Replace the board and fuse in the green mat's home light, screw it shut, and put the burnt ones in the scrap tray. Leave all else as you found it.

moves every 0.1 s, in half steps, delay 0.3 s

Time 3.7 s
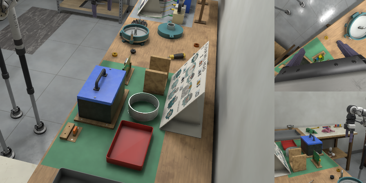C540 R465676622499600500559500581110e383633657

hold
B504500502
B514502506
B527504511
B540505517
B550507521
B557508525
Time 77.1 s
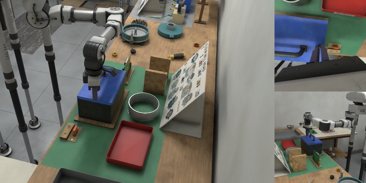C540 R469707481501600500522500402008e485656570

hold
hold
hold
R498500501500500500510
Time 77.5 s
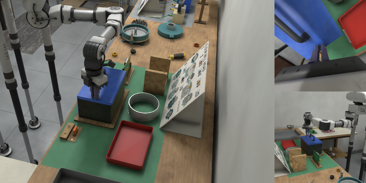C540 R469707481501600500577500436008e485655570

R498500501500500500509
hold
hold
R500500500
hold
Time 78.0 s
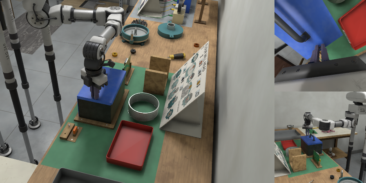C540 R469707481501600500577500436009e485655570

R502500499500528500500e501510502
R500500500500576500500
R500500500500608500500
R500498500500618500500
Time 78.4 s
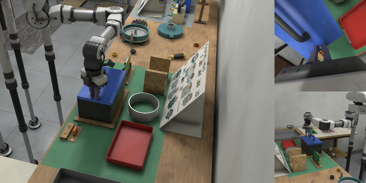C540 R469707481501600500575500434017e485655570

R500498500500620500500
R500500500500620500500
R500500500502620499500e501510498
R500500500502620499500
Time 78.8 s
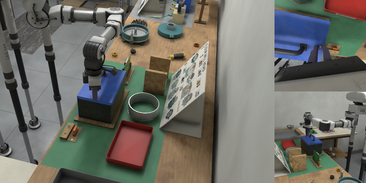C540 R469707481500600500507500400017e485656570

R500500500500620500500
R500500500500620500500
R500500500500622500500
R500500500500622500500
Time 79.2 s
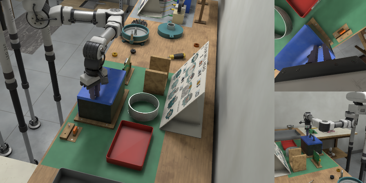C540 R469707481500600501427501432017e485657570

R500500500500620500500
R500500500500620500500
R500500500500620500500e501506502
R500500500500620500500
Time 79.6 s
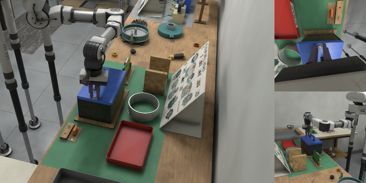C540 R469707481500600500401500515017e485657570

R500500500500620500500
R500500500499620498500
R500500500499620498500
R500500500502620499500
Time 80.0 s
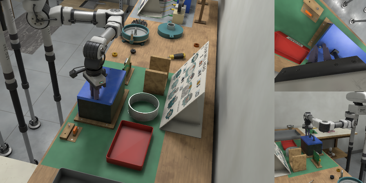C540 R469707481500600500450500587017e485658570

R500502500502620499500
R500502500500620500500e499510498
R500502500500620500500
R500502500500620500500
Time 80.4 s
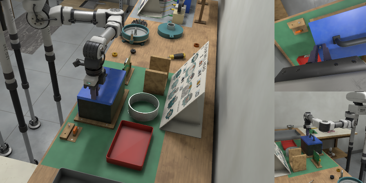C540 R469707481500600500536500593017e485657570

R500500500501594498500
R500500500499546498500
R500500500500512500500
hold
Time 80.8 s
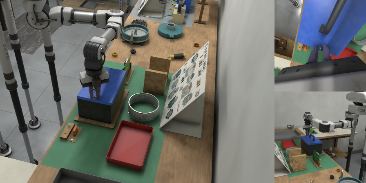C540 R469708481500600500595500532017e485659570

hold
R500500500500500500483
hold
hold
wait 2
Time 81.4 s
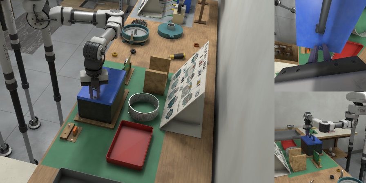C540 R469708481500600500598500521017e485659570

hold
R500500500500474500500
R500500500500426500500
R500500500500392500500
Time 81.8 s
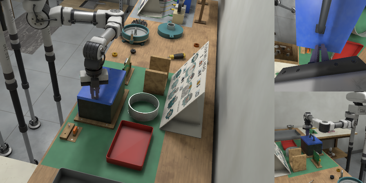C540 R469708481500600500598500521008e485658570

R500500500500382500500
R500500500498380501500
R500500500498380501500
R500500500498380501500
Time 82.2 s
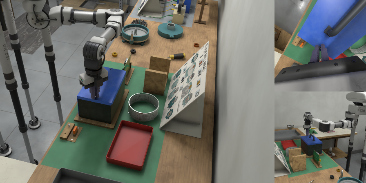C540 R469708481501600500570499571008e485658570

R500500500501380502500
R501500502501378502500
R501500502500378500500
R501500502500380500500e502524499
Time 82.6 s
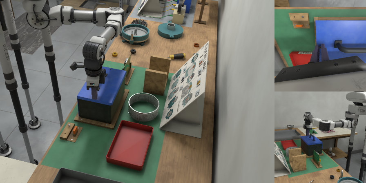C540 R469708481501600500489500599008e485656570

R501500502500380500500
R501500502500380500500
R501500502500380500500e501502502
R501500502500380500500
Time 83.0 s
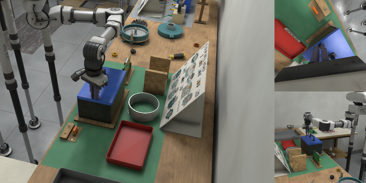C540 R469708481500600500415500553008e485656570

R499500502500380500500
R499500502500380500500e501500502
R499500502500380500500
R499500502501380502500
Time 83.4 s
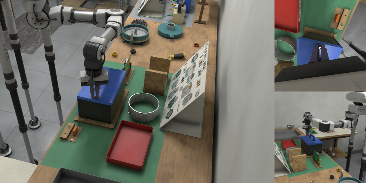C540 R469708481500600500406500467008e485657570

R499498502499380502500e501502502
R499498502498380501500
R498498501500380500500
R498496501501380502500
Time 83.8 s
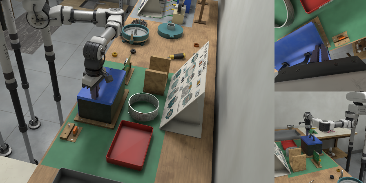C540 R469707481500600500466500406008e485657570

R498496501501380502500e501498502
R498498501500406500500
R500500500500454500500
R500500500500488500500
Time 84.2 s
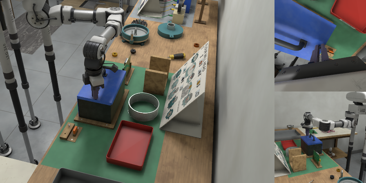C540 R469707481500600500552500415008e485656570

hold
hold
R500486500500502500500
R500474500500508500500
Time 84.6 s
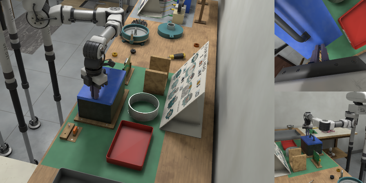C540 R469707481500600500576500436008e485656570

R500466500500530500500
R498464499500554500500
R492464494500568500500
R484468486500578500500e500496477
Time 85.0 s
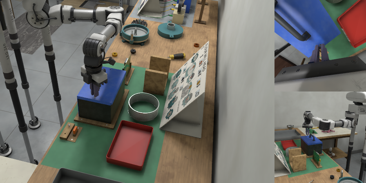C540 R469703481500600500573500432008e485654570

R473482477500588500500
R462498467500594500500
R456506463502600499500
R455506461499604498500
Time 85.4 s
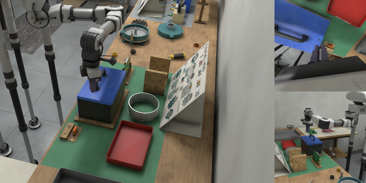C540 R467696479500600500528500404008e485652568

R454508461499604498500e494512450
R454508463500604500500e492516450
R456508463500604500500
R455508461500604500500
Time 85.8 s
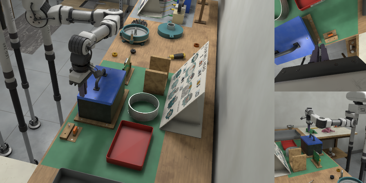C540 R457697471501600500455500411008e484652558

R456512463500604500500
R457520465500600500500
R464528469500582500500
R472538475498558501500
